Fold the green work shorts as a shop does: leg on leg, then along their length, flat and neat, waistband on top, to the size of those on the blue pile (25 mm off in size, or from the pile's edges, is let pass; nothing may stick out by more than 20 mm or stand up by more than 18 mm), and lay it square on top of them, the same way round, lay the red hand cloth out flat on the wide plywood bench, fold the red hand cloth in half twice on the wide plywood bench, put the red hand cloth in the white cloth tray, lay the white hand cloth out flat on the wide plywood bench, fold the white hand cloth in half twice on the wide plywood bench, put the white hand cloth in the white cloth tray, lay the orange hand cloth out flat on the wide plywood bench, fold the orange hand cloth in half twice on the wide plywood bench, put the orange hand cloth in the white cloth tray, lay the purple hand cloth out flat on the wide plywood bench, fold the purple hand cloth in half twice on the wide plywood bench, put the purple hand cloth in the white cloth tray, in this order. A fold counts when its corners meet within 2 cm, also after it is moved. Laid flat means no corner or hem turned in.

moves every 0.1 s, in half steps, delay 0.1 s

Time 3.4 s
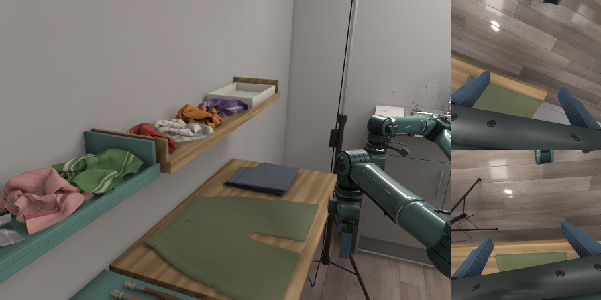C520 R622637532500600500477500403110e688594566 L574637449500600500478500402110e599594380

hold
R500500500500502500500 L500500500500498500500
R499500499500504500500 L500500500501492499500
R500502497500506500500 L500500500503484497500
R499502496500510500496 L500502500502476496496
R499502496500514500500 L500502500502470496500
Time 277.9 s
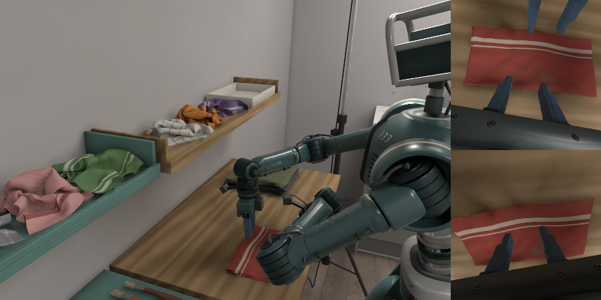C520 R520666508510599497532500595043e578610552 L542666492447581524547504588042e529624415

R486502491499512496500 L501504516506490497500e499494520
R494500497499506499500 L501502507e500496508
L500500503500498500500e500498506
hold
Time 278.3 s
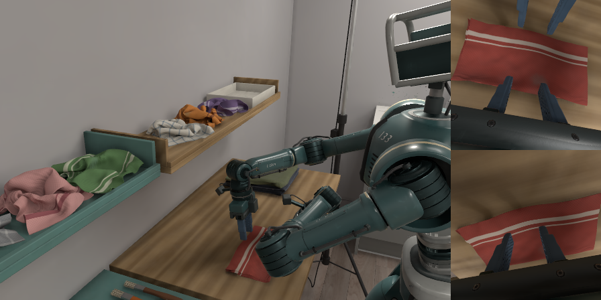C520 R518667507513599494540500592043e575610547 L542667495447581524540500592042e529623420

hold
R499508501 L500506500
R499518501 L499514501e494492503
R497526503 L497522503e493488504
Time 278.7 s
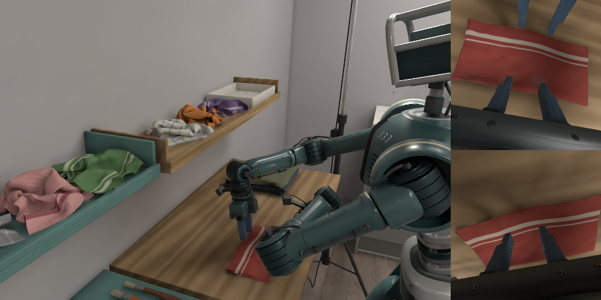C520 R518668507513599494540500592043e575610548 L542668495446581523540500592042e530623420

R497528503 L494524503e494490503
R497530503 L494526503500502500500e494492503
R498530504 L494526503e496494504
R497524503 L496522504e497494506
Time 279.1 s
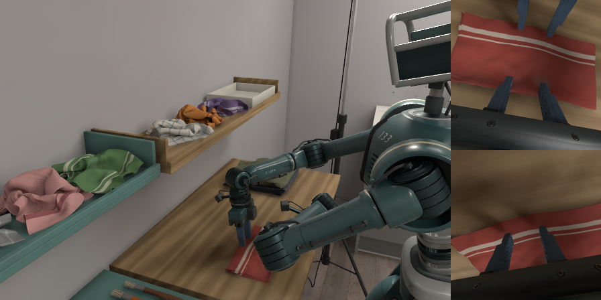C520 R517675508513599494540500592043e576612546 L540674496446581523541500591042e528621421

R499518501 L497516503e497492506
R500512500501500501500 L499510501e497494503
Le499498501
hold
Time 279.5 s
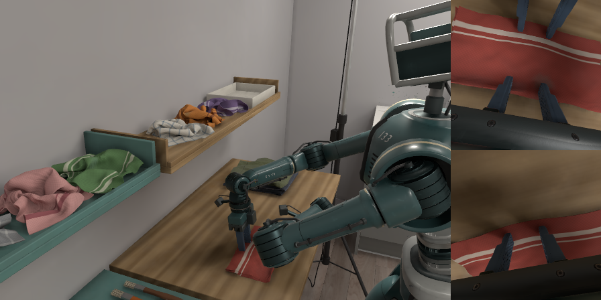C520 R517678508513599495540500592043e576614545 L540677496446581524541500591042e528619422

R499498501500500500497
R499498501500500500496
R500502500 L500502500
R501506499500500500503 L499506501
R504506499 L497506500
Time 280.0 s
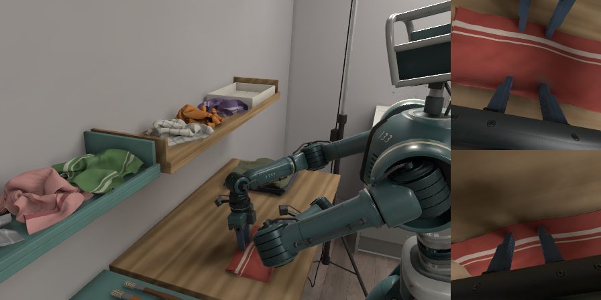C520 R517678508512599495540500592039e576614545 L540677496446581524541500591042e528619423

R503506500500500500490 L497506500501500499490
R503508500 L499508501
L499508501500500500500
L499508501500500500497
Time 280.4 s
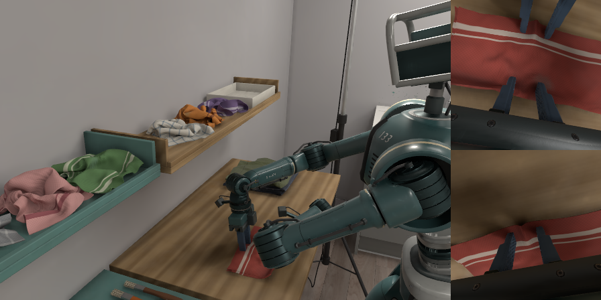C520 R517679508512599495540500592032e576614545 L539678496447581524541500591032e528620422

hold
hold
R501506499499500499490 L500506500499500499493
hold
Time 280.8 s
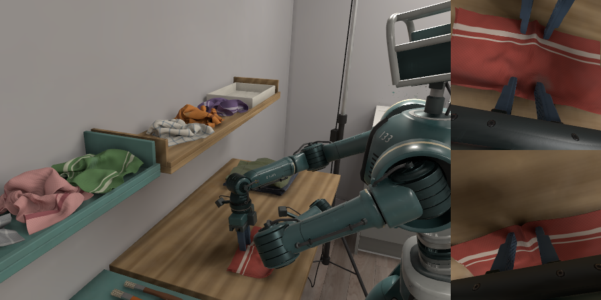C520 R517679508512599495540500592032e576614545 L539678497446581524541500591030e528620422

L500506500501500499497
hold
R500508500500500500491 L500508500499500499493
hold
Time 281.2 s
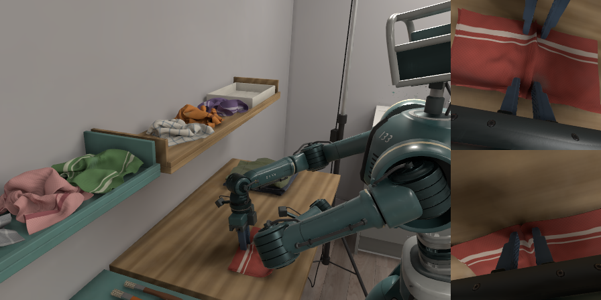C520 R517678508512599495540500592022e576614545 L539678497446580524540500591020e528620422

hold
L500506500
R501506501499500499493 L500506500500500497493
R501506501499500499493 L500508500500500497493
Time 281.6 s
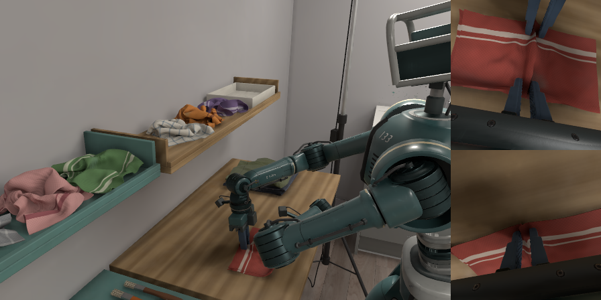C520 R517679508512599495540500592010e576614545 L539678497446581524540500592010e528620423

R501508499
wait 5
R500506500
hold
hold
R503508500
L501506499
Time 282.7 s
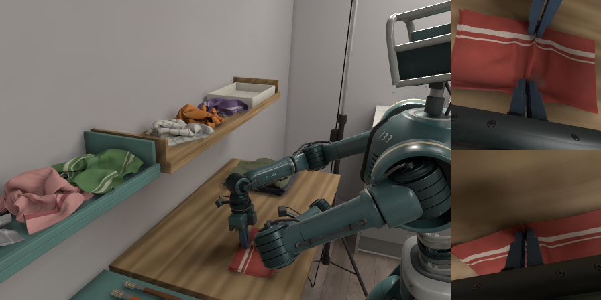C520 R517678508512599495540500592005e576614545 L539678497446581524540500592004e528620422

hold
L499508499
R500506500
hold
R501508501
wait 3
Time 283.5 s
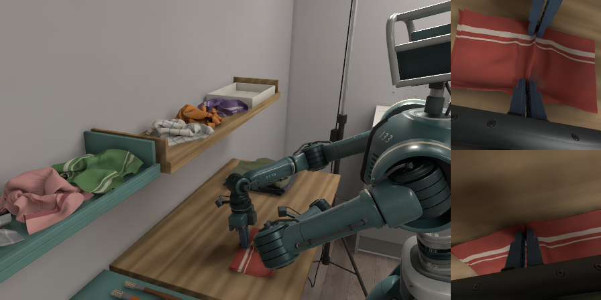C520 R517678508512599495540500592005e576614545 L539678497446581524540499591004e528620422

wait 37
R500506500 L500506500e496490507
R500504500 Le491482511
hold
R501504501500500500495
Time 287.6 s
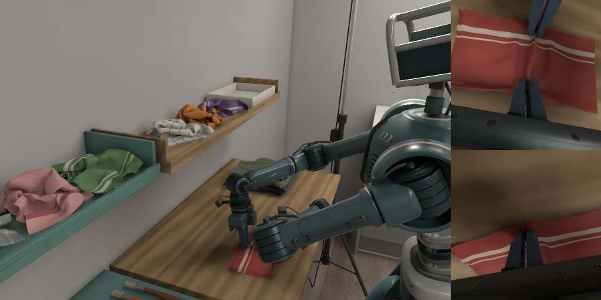C520 R517678508512599495540500592005e576614545 L539678497446581524540500592004e527618423

L499504499
hold
L500504500500500500495
hold
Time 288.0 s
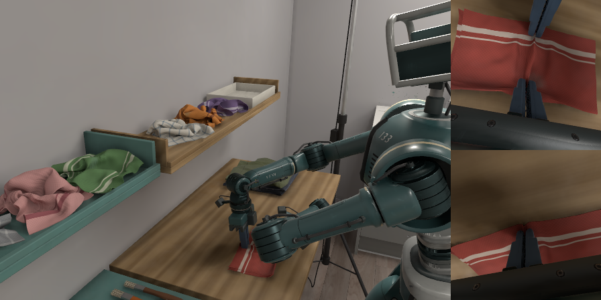C520 R517678508512599495540500592002e576614545 L539678497447581524540500591004e527618423

hold
hold
hold
hold
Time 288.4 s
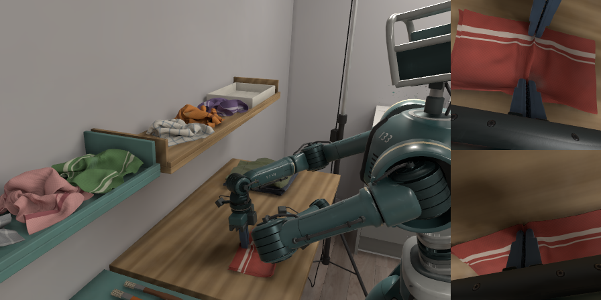C520 R517678508512599495540500592002e576614545 L539678497446581524540500591003e527618424

hold
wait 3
R501496501 L500498500e494486508
R501488501 L501490501e490474512
R500474503 L503474503e488468517
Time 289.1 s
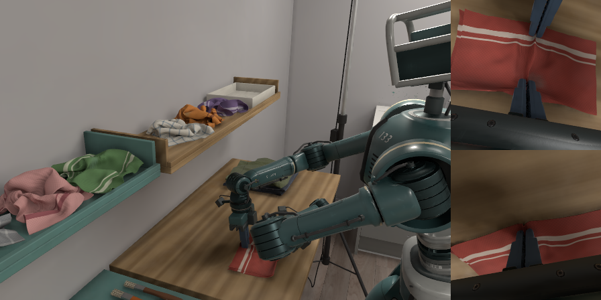C520 R517678508512599495540500592002e576614545 L539677497446581524540500591003e526616424

R501462504 L506462503e490470515
R503456509 L505456506497500500500
R502456511499502499500 L507456510
R504456513 L507458513e492470521
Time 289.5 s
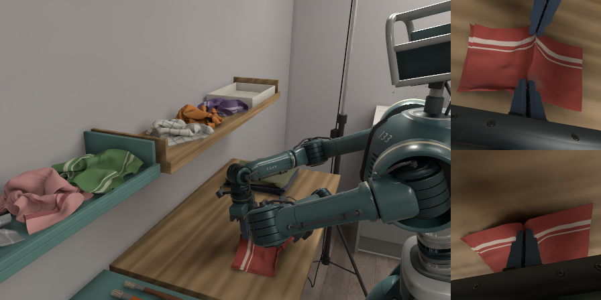C520 R518669509512599495540500592002e576611548 L540669498446581523540500591003e524610427

R505458514501500499500 L508458514e491460525
R507460516 L509460516501500499500e495464524
R508460520501500499500 L511460520
R509460527503500500500 L512460524501500499500
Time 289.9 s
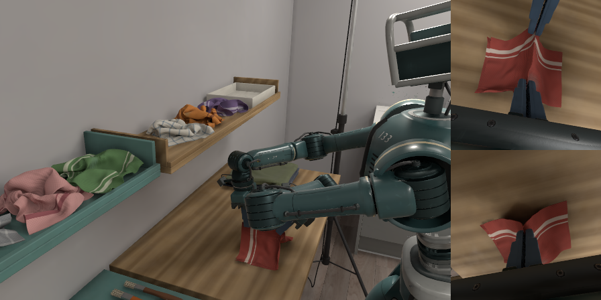C520 R519660512513599495540499591002e577608552 L542660501447581524540499592003e522603432

R510460529503500500500 L512462527501500499500
R512464530 L513466529501500499500e503472530
R512468530503500497500 L515468530503500500500e503458535
R512472533e509476524 L516472532504500499500e507470531
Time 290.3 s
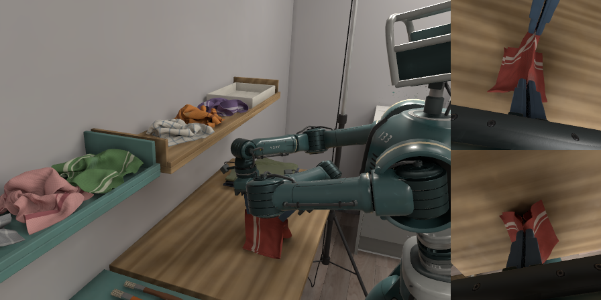C520 R522652519514599497541497591002e579604557 L544651508447581525540498591003e523598438

R513476534504500499500e513470529 L514476533
R516480537504500499500e513470529 L516480534503500497500
R516482540504500499500e515472527 L519482537506500497500
R516484540504500499500e519472529 L518484540
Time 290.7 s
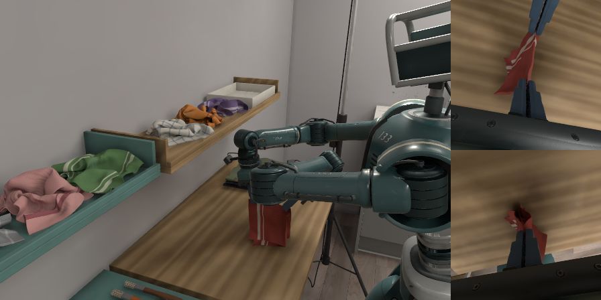C520 R525647526515599499540494591002e581598563 L548646515448581527540495591003e525594445

R514488539504500499500e518478525 L519488537503500497500
R513494532 L516492529503500497500
R508496520501500499500 L509494519
R501498510 L505498509
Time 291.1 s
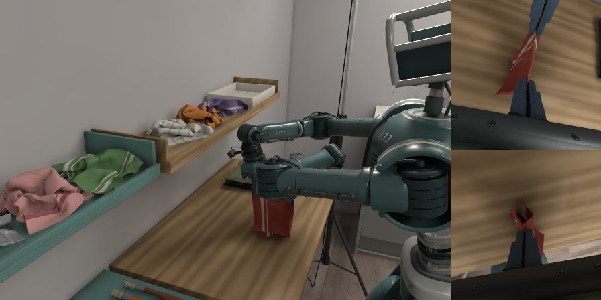C520 R529644534516599502540492591002e585594568 L551644522449581529540492591003e529593451

L501500501
hold
hold
hold
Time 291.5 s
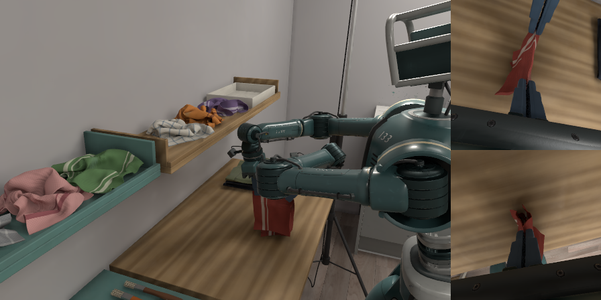C520 R529644534517599502540491591002e585594569 L551643523449581529540492591003e529593451

hold
hold
hold
hold
